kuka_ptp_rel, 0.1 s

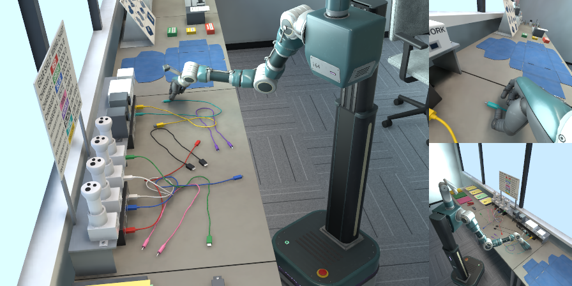R joints -4 29 47 75 -9 -61 88, 302 -729 27, 40 -23 -89, -49 -87 0, 14, tips 17 26 106, 17 67 108, 6 44 74, -10 40 66, -21 39 60. Torso joints 734. Base. Camera 1247 1087 1168, -45 -69 -57, -82 57 -5

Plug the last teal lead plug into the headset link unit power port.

PTP_REL {A1 0.81, A2 0.36, A3 -0.38, A4 -2.06, A5 -0.24, A6 1.06, A7 0.17}
